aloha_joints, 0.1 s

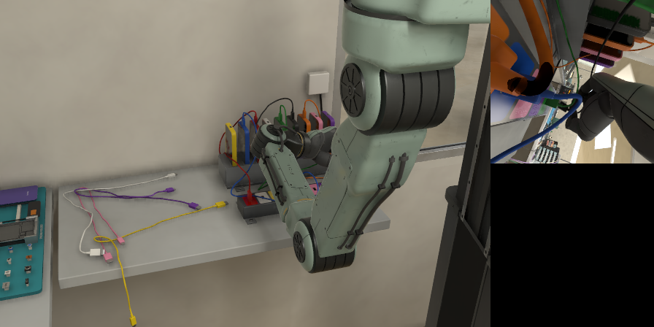R joints 76 20 84 -72 -85 -1, -26 -569 940, -90 24 -37, -27 -96 4, 0, tips 23 50 130, 25 63 132, 8 54 76, -14 52 67. Torso joints 645. Camera 285 672 1612, -2 -88 -47, -100 2 -1
[1.324, 0.358, 1.458, -1.261, -1.479, -0.016, 0.00, 0.023, 0.050, 0.130, 0.025, 0.063, 0.132, 0.008, 0.054, 0.076, -0.014, 0.052, 0.067, 0.645]

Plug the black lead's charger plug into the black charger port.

[1.351, 0.228, 1.661, -1.124, -1.272, -0.232, 0.00, 0.027, 0.075, 0.111, 0.030, 0.039, 0.113, 0.008, 0.054, 0.075, -0.014, 0.051, 0.067, 0.645]
